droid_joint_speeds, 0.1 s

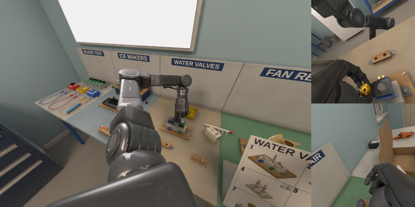R joints 79 12 -58 95 23 -84 120, 607 57 333, 49 66 -57, 80 -60 0, 19, tips 17 23 106, 17 71 108, 6 43 74, -10 40 66, -21 39 59. L joints -41 92 31 90 125 -96 -119, 284 480 104, 0 0 -100, 48 88 -1, 20, tips 17 -29 124, 24 -64 125, 6 -64 125, -10 -43 56, -22 -42 51. Torso joints 296. Base. Head 72 38. Camera 37 87 579, 22 75 -62, 95 -30 -4

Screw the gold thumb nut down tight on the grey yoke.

[0.00, -0.01, 0.00, 0.00, 0.00, 0.00, 0.00, 0.80, 0.000, 0.000, 0.000, 0.000, 0.000, 0.000, 0.000, 0.000, 0.000, 0.000, 0.000, 0.000, 0.000, 0.000, 0.000, 0.16, -0.28, 0.10, 0.07, -0.12, 0.04, 0.51, 0.78, -0.005, 0.011, 0.001, -0.006, -0.013, 0.001, -0.004, -0.014, 0.001, 0.000, 0.000, 0.000, 0.000, 0.000, 0.000, 0.000, 0.000, 0.000, 0.00, 0.00, 0.00]
